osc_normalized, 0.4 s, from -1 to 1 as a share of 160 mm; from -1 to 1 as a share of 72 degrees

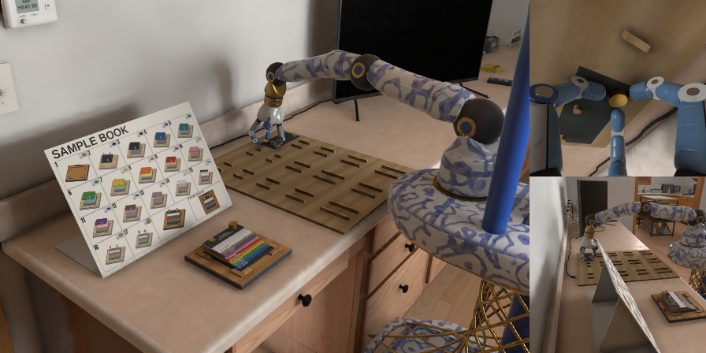R 759 -65 773, 20 -2 -98, 98 1 20, 32, tips 0 -24 133, 21 12 133, -21 12 132. Base. Camera -312 1235 1492, 57 -69 -45, -77 -64 1

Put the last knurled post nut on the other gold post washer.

[0.000, 0.000, 0.000, 0.000, 0.000, 0.000, 0.73, 0.000, 0.043, -0.001, -0.041, -0.019, 0.002, 0.035, -0.026, 0.003, 0.000, 0.000, 0.000]
